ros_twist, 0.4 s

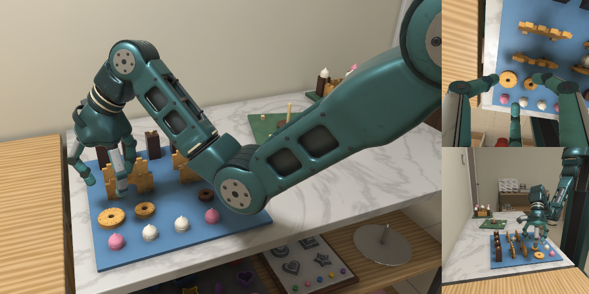R 518 225 95, 0 0 -100, -55 -83 0, 67, tips 0 -41 152, 36 21 153, -36 21 152. Base. Camera -66 398 514, 69 -51 -52, -60 -80 0

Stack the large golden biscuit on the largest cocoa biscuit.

twist: {linear: {x: -0.031, y: 0.040, z: -0.072}, angular: {x: -0.01, y: -0.01, z: 0.10}}
gripper: {position: 0.067}
thumb: {thumb_x: 0.000, thumb_y: 0.000, thumb_z: 0.000}
index: {index_x: 0.000, index_y: 0.000, index_z: 0.000}
middle: {middle_x: 0.000, middle_y: 0.000, middle_z: 0.000}
cmd_vel: {linear: {x: 0.000, y: 0.000}, angular: {z: 0.000}}
